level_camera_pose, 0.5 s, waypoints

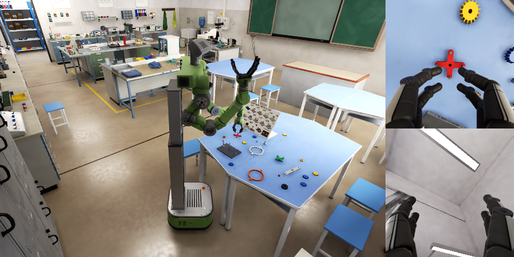R 308 305 1282, -9 -99 -8, -99 9 -8, 126, tips 18 -74 147, 18 74 147, -18 74 147, -18 -74 147. L 471 1162 1893, 0 100 0, 95 0 -32, 30, tips 18 23 147, 18 -23 146, -18 -23 146, -18 23 146. Base. Camera 1233, 0 51 86, 100 0 0
R577576571491401492401509492126t500500500i500500500m500500500r500500500 L618790723500600500595500468030t500500500i500500500m500500500r500500500 B500500500

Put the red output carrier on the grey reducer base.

L619805725500600500594500467030
